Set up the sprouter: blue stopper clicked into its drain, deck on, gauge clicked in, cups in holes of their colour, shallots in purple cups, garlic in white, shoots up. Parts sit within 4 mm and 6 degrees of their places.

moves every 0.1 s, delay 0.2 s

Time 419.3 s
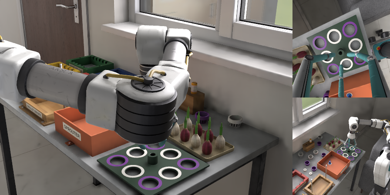C522 R504631490500600501402500522046t500471700i526515699m475514699e498564401

hold
R499509501
R499518501
R499524500
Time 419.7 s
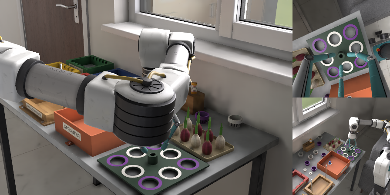C522 R505632488500600500402500521046t500471700i526515699m475514699e498564400

R499521500t500503500i498499500m502499500e499504498
R499515500500500499500t500505500i496498500m504498500
R499508500t500505500
Rt500505500i496498500m504498500
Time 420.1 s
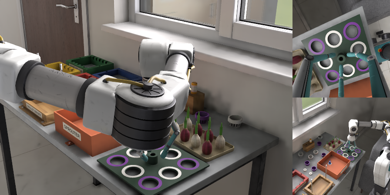C522 R505639488499600500402500521045t500471700i526514699m475514699e497566400

Rt500505500i496498500m504498500
R498500500t500505500m504498500
Rt500505500i496498500m504498500
R498499500t500505500i496498500m504498500
